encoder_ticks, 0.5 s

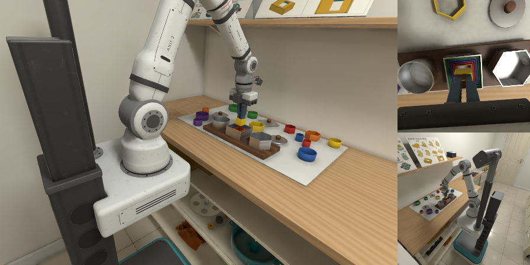R joints 1 17 121 0 38 -1, 504 -11 111, 7 0 -100, 0 -100 0, 7. Torso joints 502. Base. Camera -187 -531 433, 59 68 -43, 77 -64 4
2063,2241,3426,2046,2477,2034,7,502,0,0,2048

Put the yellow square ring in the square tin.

2066,2247,3430,2046,2470,2027,11,502,0,0,2048
